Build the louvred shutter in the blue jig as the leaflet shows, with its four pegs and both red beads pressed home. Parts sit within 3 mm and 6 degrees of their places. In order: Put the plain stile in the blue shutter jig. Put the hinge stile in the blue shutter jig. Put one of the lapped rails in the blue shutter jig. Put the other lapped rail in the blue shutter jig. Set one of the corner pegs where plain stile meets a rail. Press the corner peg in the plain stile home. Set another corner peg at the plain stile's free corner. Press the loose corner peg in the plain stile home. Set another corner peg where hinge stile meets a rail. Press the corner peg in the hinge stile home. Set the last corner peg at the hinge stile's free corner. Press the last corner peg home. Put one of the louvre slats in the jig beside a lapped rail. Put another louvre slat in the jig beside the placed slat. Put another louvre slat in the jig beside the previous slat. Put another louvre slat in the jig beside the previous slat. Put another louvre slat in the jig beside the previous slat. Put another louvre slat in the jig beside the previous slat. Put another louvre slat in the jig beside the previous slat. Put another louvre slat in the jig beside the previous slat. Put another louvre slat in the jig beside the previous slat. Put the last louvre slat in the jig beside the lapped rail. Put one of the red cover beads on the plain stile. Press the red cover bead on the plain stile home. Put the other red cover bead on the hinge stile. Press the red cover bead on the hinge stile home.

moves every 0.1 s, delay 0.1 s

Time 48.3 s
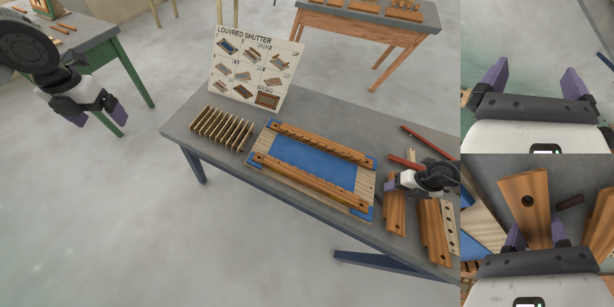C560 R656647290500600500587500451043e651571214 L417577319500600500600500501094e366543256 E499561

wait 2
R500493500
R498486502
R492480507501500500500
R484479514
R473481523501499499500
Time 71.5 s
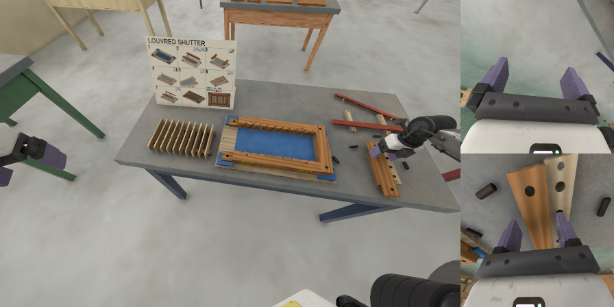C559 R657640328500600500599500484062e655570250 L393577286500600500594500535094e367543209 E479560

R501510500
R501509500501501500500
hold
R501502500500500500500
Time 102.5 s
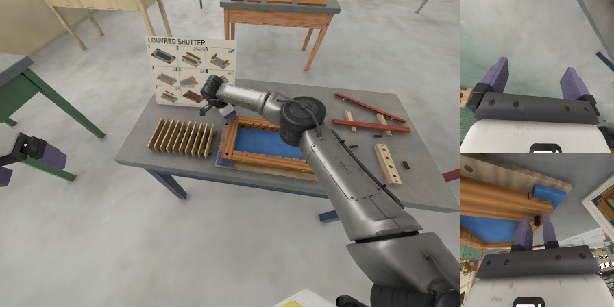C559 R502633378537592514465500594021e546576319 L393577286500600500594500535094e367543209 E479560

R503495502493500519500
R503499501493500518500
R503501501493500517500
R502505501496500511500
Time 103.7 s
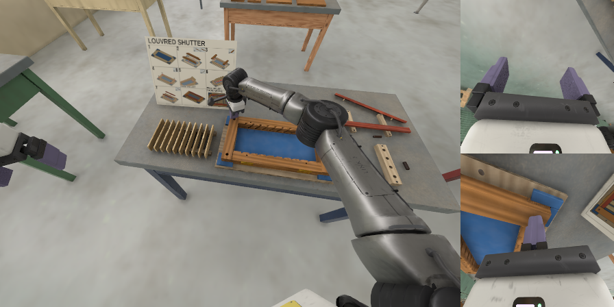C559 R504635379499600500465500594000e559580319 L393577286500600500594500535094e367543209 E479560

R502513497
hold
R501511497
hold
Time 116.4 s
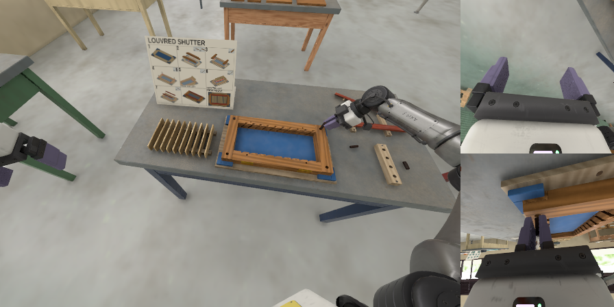C559 R606633363451587509484500401011e641576280 L393577286500600500594500535094e367543209 E479560

R500505500e499497503
R500503500e499497502
hold
hold
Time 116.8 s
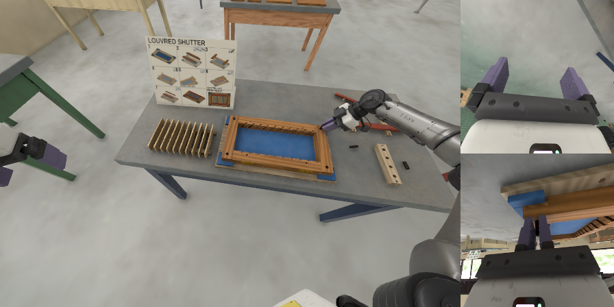C559 R606636363451586509484501401011e641576280 L393577286500600500594500535094e367543209 E479560

hold
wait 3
R500499500
hold
hold
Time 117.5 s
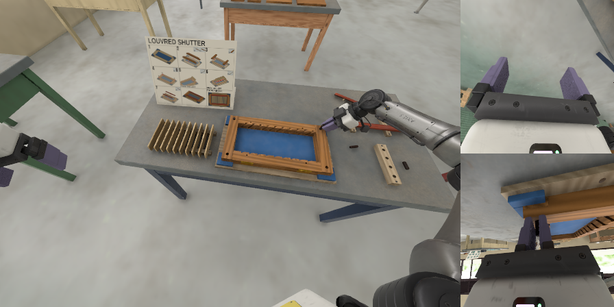C559 R606636363451587509484501401011e641576280 L393577286500600500594500535094e367543209 E479560

hold
R500500500500500500510
hold
hold
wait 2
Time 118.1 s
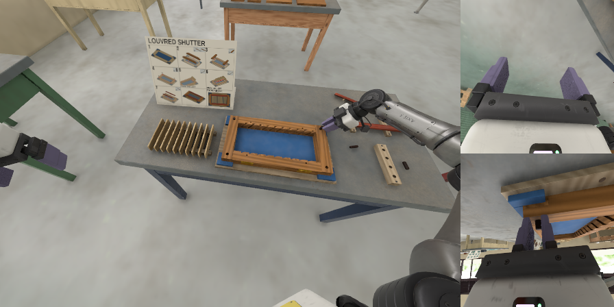C559 R606636363451587509484501401021e641576280 L393577286500600500594500535094e367543209 E479560

hold
R500498500499500497500
R499495501499500493500
R497491501498500488479
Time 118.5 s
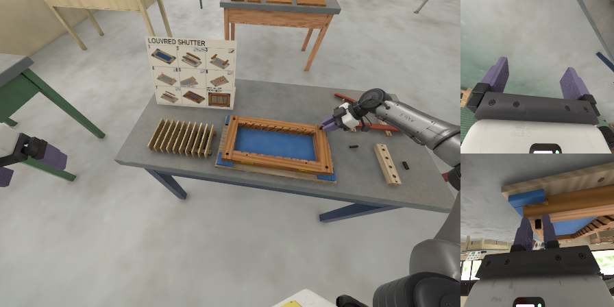C559 R606635363453588508484501401021e641576280 L393577286500600500594500535094e367543209 E479560

R496489500497500484500
R495489500497499481500
R495492501497499480500
R496496501496500481500
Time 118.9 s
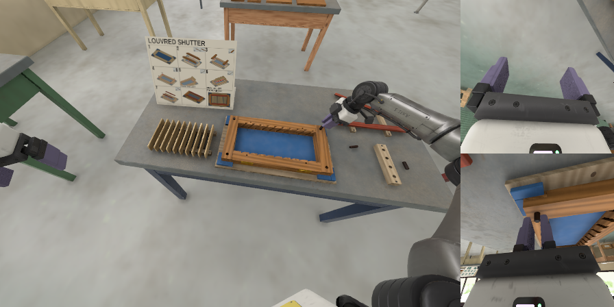C559 R604631363475597505485501401010e639574282 L393577286500600500594500535094e367543209 E479560

R496500500496500481500
R497504500497500485500
R498507500499500492500
R500510500500500497500
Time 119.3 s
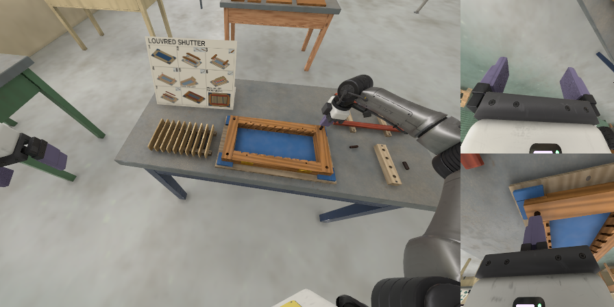C559 R603631363498600500484500401000e635574288 L393577286500600500594500535094e367543209 E479560

R500511499
R499510500
R499509500
R500510500
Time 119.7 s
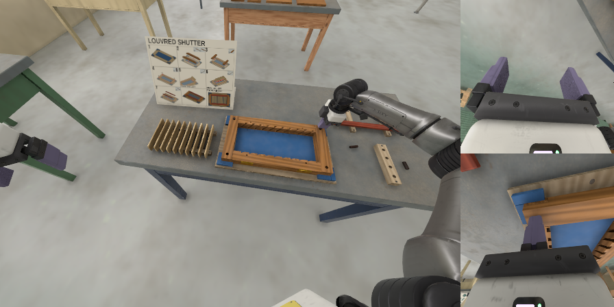C559 R603635363500600500484500401000e634575288 L393577286500600500594500535094e367543209 E479560

R500512499
R499513499
R499514499
hold
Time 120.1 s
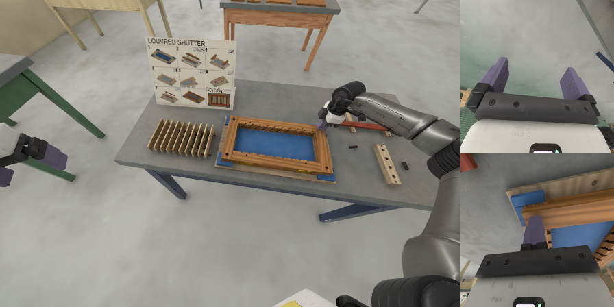C559 R603637363500600500484500401000e634576288 L393578286500600500594500535094e367543209 E479560

hold
R500507500
R500504500
R500500500
R501498500500500500520
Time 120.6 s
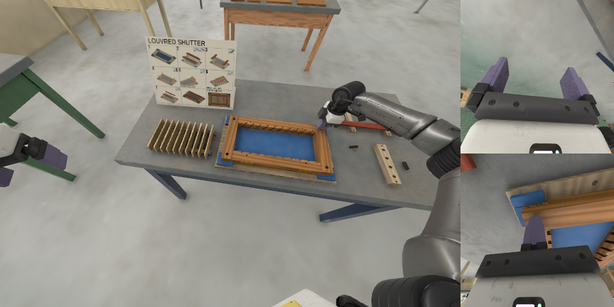C559 R603637363500600500484500401000e634576289 L393577286500600500594500535094e367543209 E479560

R501497500
hold
hold
hold
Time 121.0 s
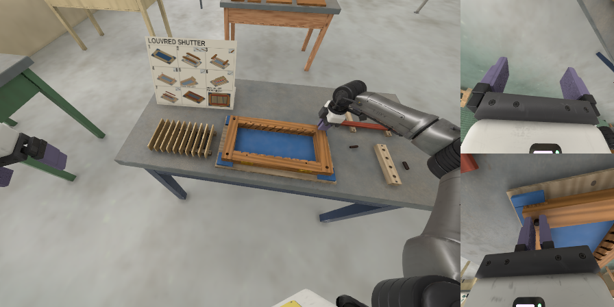C559 R603636363500600500484500401016e634576289 L393577286500600500594500535094e367543209 E479560

hold
R500501500
R500504500
R500507500500500500488
hold
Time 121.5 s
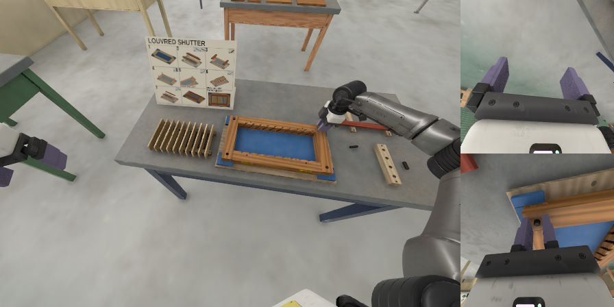C559 R603637363500600500484500401020e634576289 L393577286500600500594500535094e367543209 E479560

R500502500
hold
hold
hold
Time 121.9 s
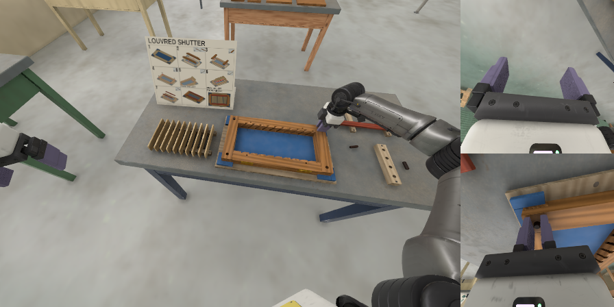C559 R603638363500600500484500401012e634576289 L393577286500600500594500535094e367543209 E479560

hold
R500499500500500500497
R500498500500500500497
R500497500500500500497
R500496500500500500497
R500497501500500500497
R500498501500500500497
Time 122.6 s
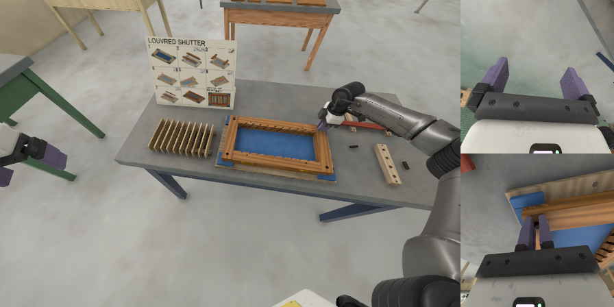C559 R603637363500600500485500401011e634576289 L393577286500600500594500535094e367543209 E479560

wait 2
R500501500500500500510
R500503500
hold
R500499500
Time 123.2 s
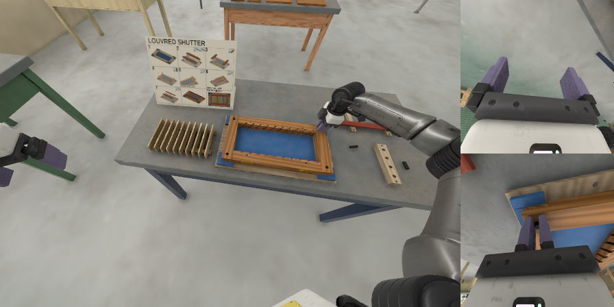C559 R603638363500600500485500401013e634576289 L393577286500600500594500535094e367543209 E479560

R501493500
R503485499
R510479494502498500500
R519477489504494499505
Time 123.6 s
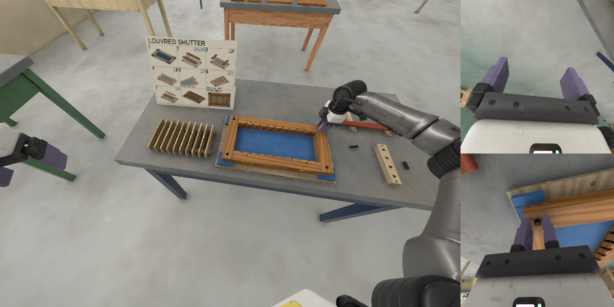C559 R604635363500600500484500401021e634576288 L393577286500600500594500535094e367543209 E479560

R532483482508487498500
R542491477512481497500
R547497474515475495500
R547501474517472493500
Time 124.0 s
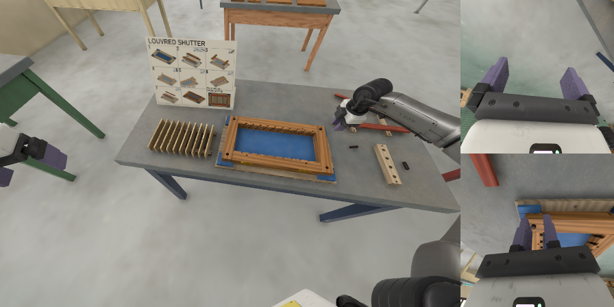C559 R615628356502599511502511401026e644572275 L393577286500600500594500535094e367543209 E479560

R546502475518472490500e525488443
R546503475518472488500e520490443
R546503475518472487500e515491444
R547503474517473485500
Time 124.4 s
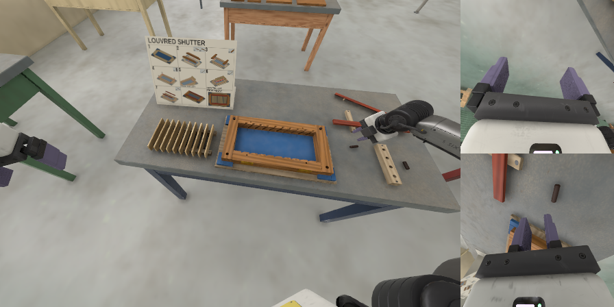C559 R635628345505593537543532416026e654566251 L393577286500600500594500535094e367543209 E479560

R547503474517475483500
R546502475517476481500
R547502475517477479500
R547501474517478478500
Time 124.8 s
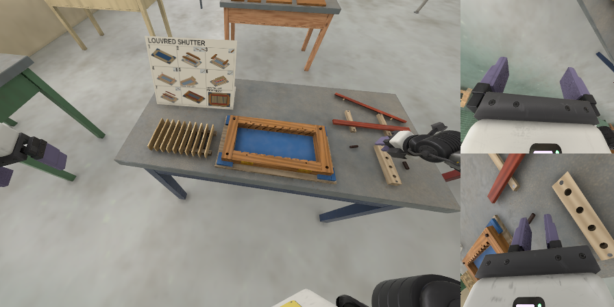C559 R655629335507579561578534447026e657562231 L393577286500600500594500535094e367543209 E479560

R547502474517480477500
R547503474516482477500
R543508477513487481500
R538512480509491486500
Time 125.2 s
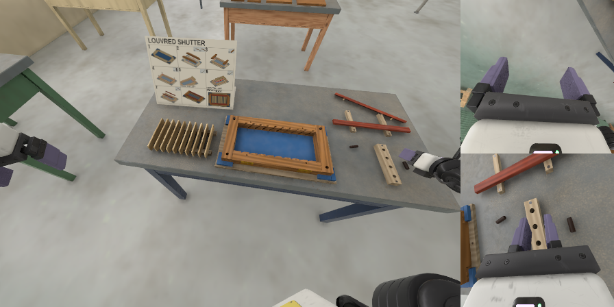C559 R674630324509559580597513480026e657559219 L393577286500600500594500535094e367543209 E479560

R526514488505495492500
R515514495
R506509500501500499500
hold
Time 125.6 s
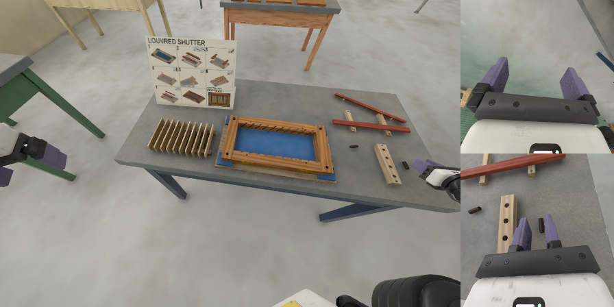C559 R686636318509550586599500489026e657562218 L393577286500600500594500535094e367543209 E479560

hold
hold
hold
R500505503
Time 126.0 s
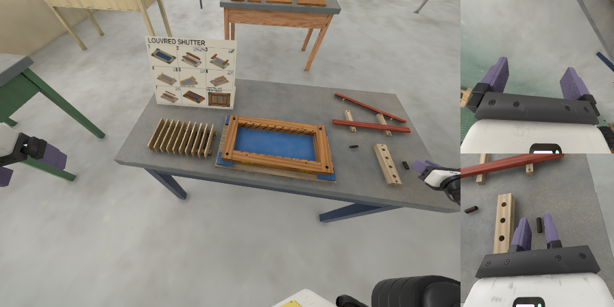C559 R687637318510550586599500489026e657563218 L393577286500600500594500535094e367543209 E479560

R500510506
R500515508
R500516507
R500516504
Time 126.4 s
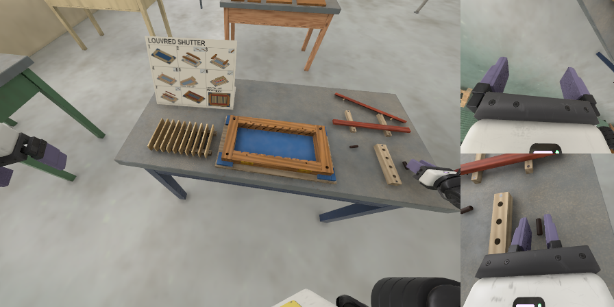C559 R687641320510550586599500489026e658566221 L393577286500600500594500535094e367543209 E479560

R500513502
R500507501
R500502500
hold
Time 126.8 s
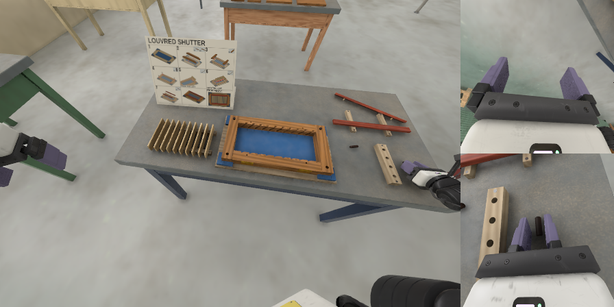C559 R687645321510550586599500489026e658570223 L393577286500600500594500535094e367543209 E479560

R500500500500501500483
R500500500
hold
hold
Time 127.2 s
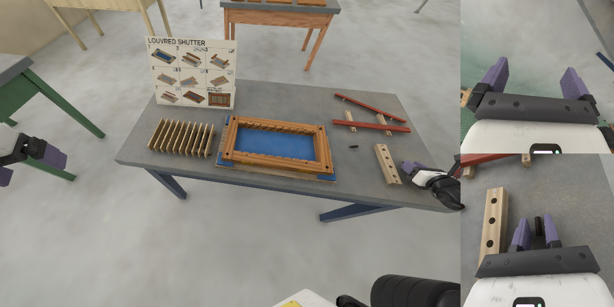C559 R687646321511550586599500488022e658571222 L393577286500600500594500535094e367543209 E479560

hold
R500500500500500500496
hold
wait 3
R500492500
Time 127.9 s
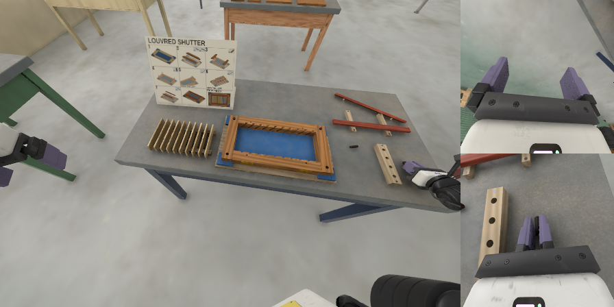C559 R687646321511550586599500488011e658571222 L393577286500600500594500535094e367543209 E479560

R498484500499499500500e500488495
R490476500497499499500e499484489 Le500499499
R479474500494500498500e498480486
R463478499486500496500e498478488
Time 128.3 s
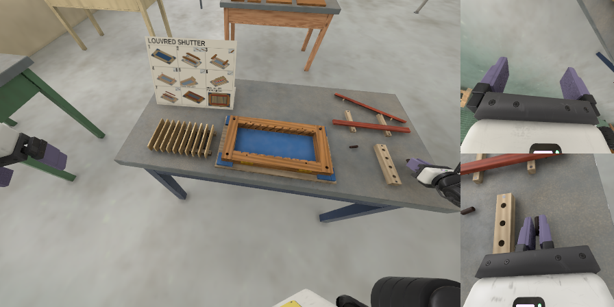C559 R684638321511552585599499488011e657567220 L393577286500600500594500535094e367543209 E479560

R450483499478498493500e498474499
R444488500472497491500e498469516
R440494499467496491500e498471531
R438497498465495492500e498481539
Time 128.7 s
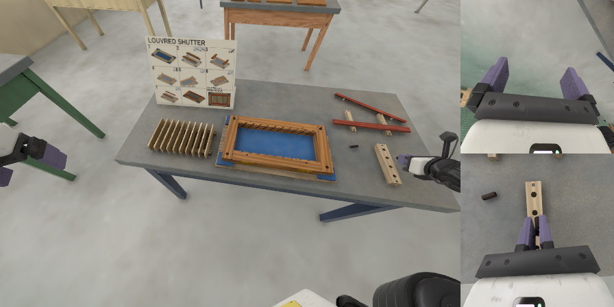C559 R664631320516576563599485493011e657556219 L393577286500600500594500535094e367543209 E479560

R438498497465494494500e498494544
R438497496464494496500e498507548
R438496496464493497500e496519554
R437495497464493498500
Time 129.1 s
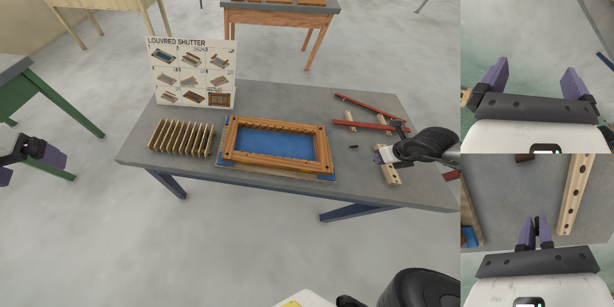C559 R638630319519596521597478512011e656553236 L393577286500600500594500535094e367543209 E479560

R437494497464493500500
R438494497465493502500
R439495497467494503500
R444499498474495503500
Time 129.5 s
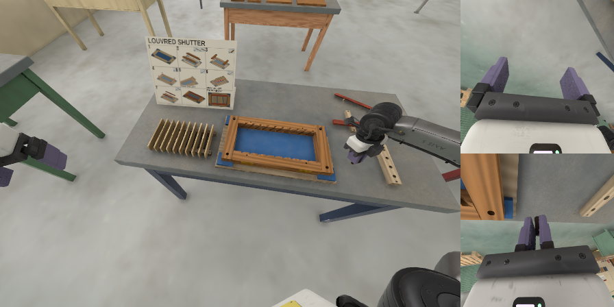C559 R612627317519595474595490530011e651566261 L393577286500600500594500535094e367543209 E479560

R452504500482497502500
R468510500490499501500
R482512500
R493509500499500501500
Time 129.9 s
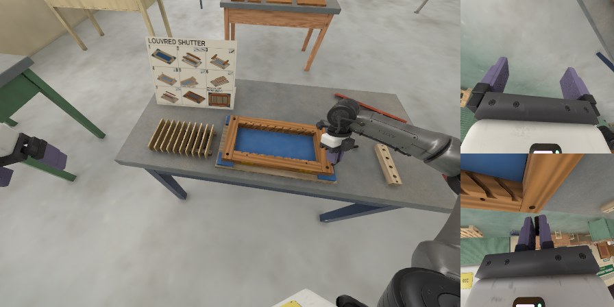C559 R595629317518587454594499535011e642578278 L393577286500600500594500535094e367543209 E479560

R498504500
hold
hold
hold
R499503500
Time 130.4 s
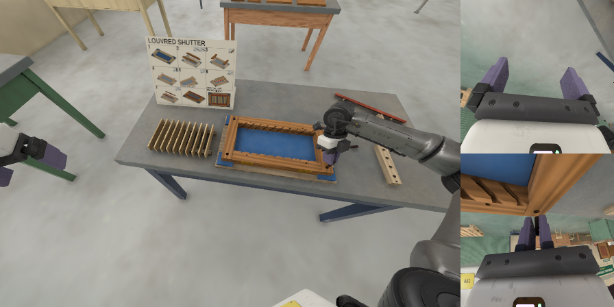C559 R594631317517587454594500535011e641579279 L393577286500600500594500535094e367543209 E479560

R499507500
R499509500
R499509500
R500507500
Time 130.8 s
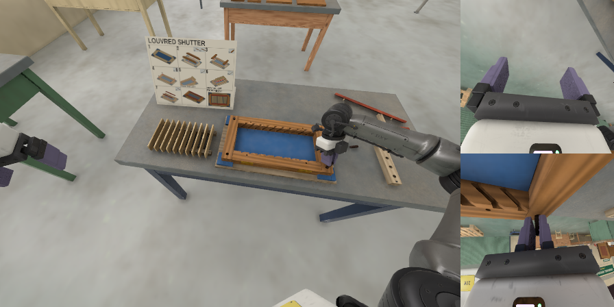C559 R594634317517587453594500535011e641580279 L393577286500600500594500535094e367543209 E479560

R500506500
R499505499500500501500
hold
R500500500
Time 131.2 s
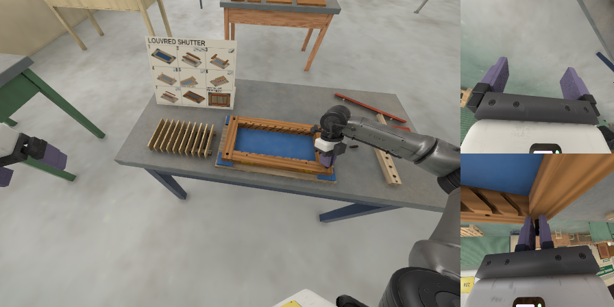C559 R594635317517587453593501535011e640581280 L393577286500600500594500535094e367543209 E479560

hold
R500500500500500500510
hold
hold
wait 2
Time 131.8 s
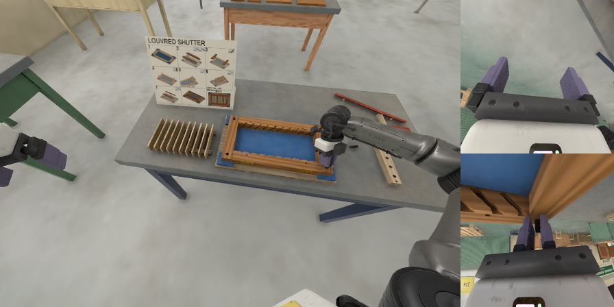C559 R594635317517587453593501535019e640581280 L393577286500600500594500535094e367543209 E479560

hold
R500499500501500500500
R500497499504500501500
R501493499508500503479
R502490498513500505500
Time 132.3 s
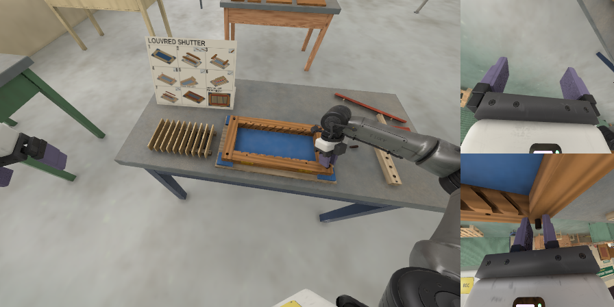C559 R594635317516588455593501535021e641580279 L393577286500600500594500535094e367543209 E479560

R502488497517500507500
R502490496519500507500
R502494497519500507500
R501498497518500507500
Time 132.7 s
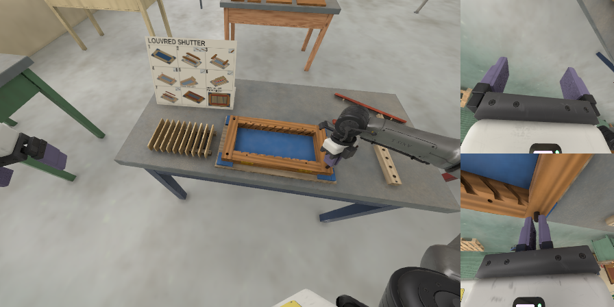C559 R594631316509597476593500536005e647572270 L393577286500600500594500535094e367543209 E479560

R501501497516500506500
R501506498511500504500
R500509499505500503500
R499510500
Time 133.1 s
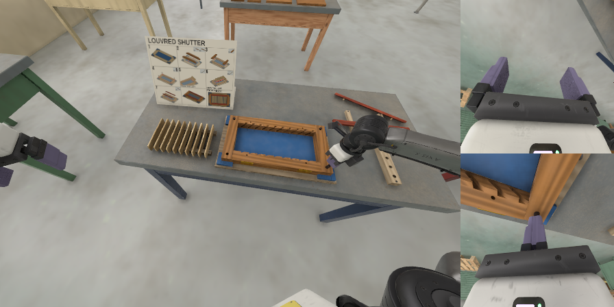C559 R595631315501600499593499536000e651565260 L393577286500600500594500535094e367543209 E479560

R500510501
R501510500
R500511499
R500514499
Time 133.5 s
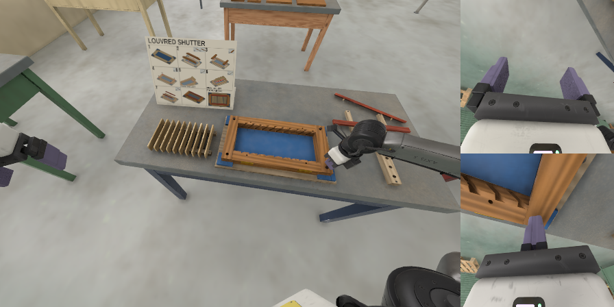C559 R595634315499600500593501536000e651565260 L393577286500600500594500535094e367543209 E479560

R499517498
R499519498500500499500
R498514498
hold
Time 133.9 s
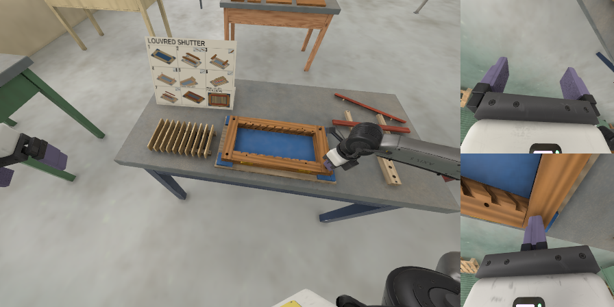C559 R595637315500600500593500536000e651566261 L393577286500600500594500535094e367543209 E479560

hold
hold
R499507499
R499504499
R499500499
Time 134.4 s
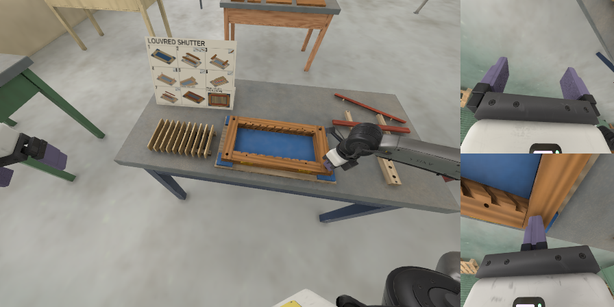C559 R595637315500600500593500536000e651566261 L393577286500600500594500535094e367543209 E479560

R499497499500500500520
hold
hold
hold
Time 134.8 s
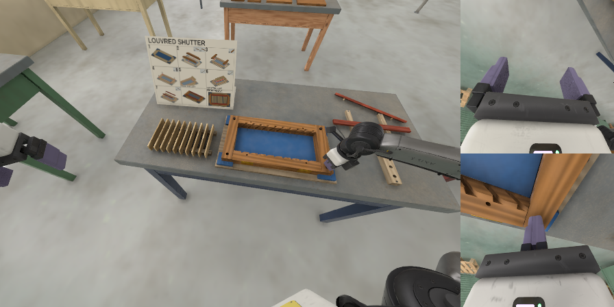C559 R595636315500600500593500536000e651566261 L393577286500600500594500535094e367543209 E479560

hold
hold
hold
R500503500
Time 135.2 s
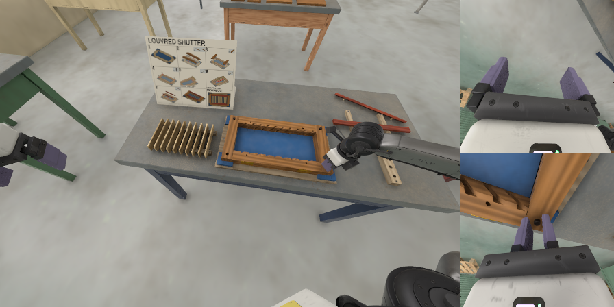C559 R595636315500600500593500536020e651566261 L393577286500600500594500535094e367543209 E479560

R500507500500500500488
R500506500
hold
hold
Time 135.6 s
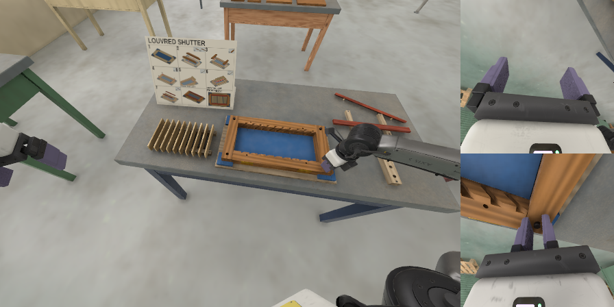C559 R595638315500600500593500536015e651566261 L393577286500600500594500535094e367543209 E479560

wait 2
R500500500500500500497
R500499500500500500497
R500498500500500500497
R500497500500500500497
R500496500500500500497
R500497501500500500497
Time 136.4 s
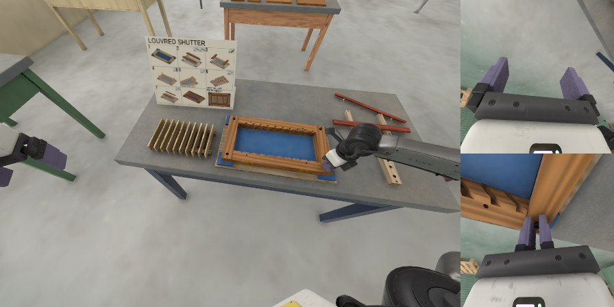C559 R595637315500600500593500536011e651566261 L393577286500600500594500535094e367543209 E479560

R501498501500500500497
R501499500500500500497
R501499500500500500497
R500499500500500500497
R500499500500500500497
R500499500500500500510
R500501500
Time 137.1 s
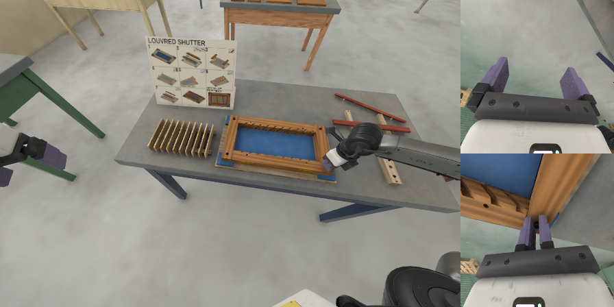C559 R595637315500600500593500536011e651566261 L393577286500600500594500535094e367543209 E479560

R500503500
hold
hold
R501494500
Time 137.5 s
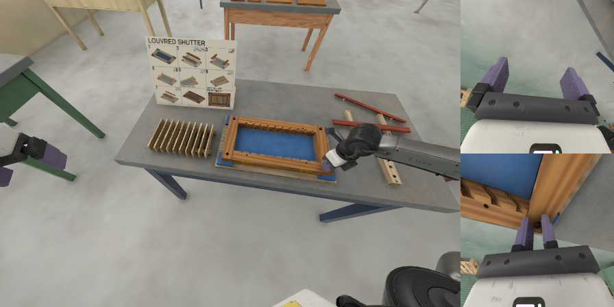C559 R595638315500600500593500536021e651566261 L393577286500600500594500535094e367543209 E479560

R502487499
R507484497500498502500
R515485494501495505500e506487479
R525489490502492508500
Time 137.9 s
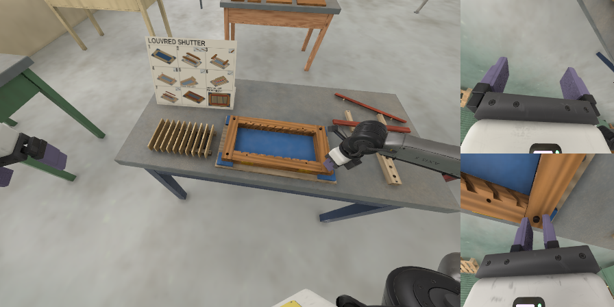C559 R596633314499600500593501537021e652564259 L393577286500600500594500535094e367543209 E479560

R532494486503489511500
R535497485503488512500
R533497486503490511500
R525497490502493508500
